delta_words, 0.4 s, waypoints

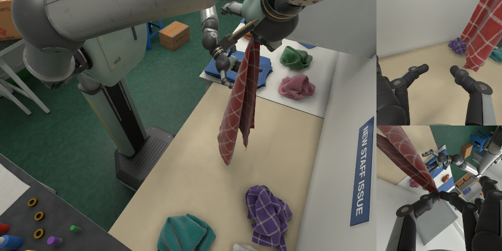R 133 235 409, 5 71 70, -60 -54 59, 0, tips 0 -9 143, 23 78 145, 0 6 144, -23 77 145. L 186 574 614, 48 35 -81, -86 0 -51, 40, tips 0 30 145, 23 -102 129, 0 -28 146, -23 -100 131. Base. Camera 1592, -4 81 59, 100 4 0

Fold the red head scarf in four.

R left 4 down 3 tipnear 5 ccw 8 tipright 7 open 1t500519490i500500500m500472483r500500500 L right 0 open 1t500500500i500499501m500500500r500497497 B500500500
